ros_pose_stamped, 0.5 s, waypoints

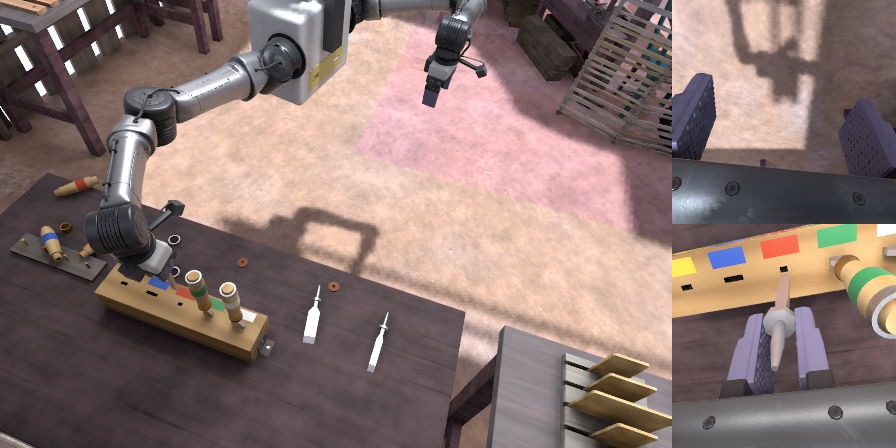R 192 -829 247, -3 19 -98, 98 18 1, 19. L 449 2 277, 0 0 -100, 0 -100 0, 94. Base. Camera 678 -1064 983, -26 56 -79, 87 49 6
right_pose: {position: {x: 0.1922, y: -0.8291, z: 0.2468}, orientation: {x: -0.639, y: -0.763, z: -0.065, w: 0.073}}
right_gripper: {position: 0.0190}
left_pose: {position: {x: 0.4488, y: 0.0022, z: 0.2767}, orientation: {x: 1.000, y: 0.000, z: 0.000, w: 0.000}}
left_gripper: {position: 0.0940}
base: {forward: 0.0000, left: 0.0000, turn_left: 0.000}

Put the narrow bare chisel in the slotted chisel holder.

right_pose: {position: {x: 0.1890, y: -0.8340, z: 0.1959}, orientation: {x: -0.638, y: -0.764, z: -0.064, w: 0.076}}
right_gripper: {position: 0.0099}
left_pose: {position: {x: 0.4487, y: 0.0024, z: 0.2766}, orientation: {x: 1.000, y: 0.000, z: 0.000, w: 0.000}}
